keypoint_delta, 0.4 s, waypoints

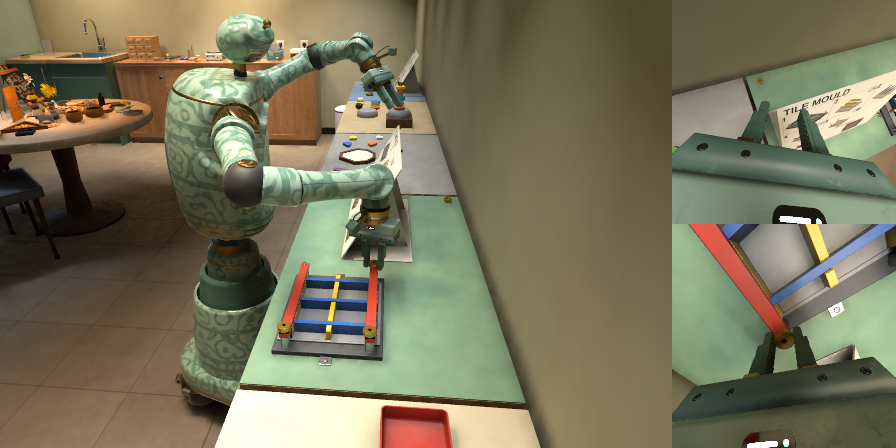R 82 587 954, 0 100 0, -90 0 43, 25. L 179 319 1484, 51 77 -38, -59 0 -81, 40. Base. Camera 652, -1 45 89, 100 2 0

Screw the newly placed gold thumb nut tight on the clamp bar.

R502500500483499471515499531 L500500500 B500500500
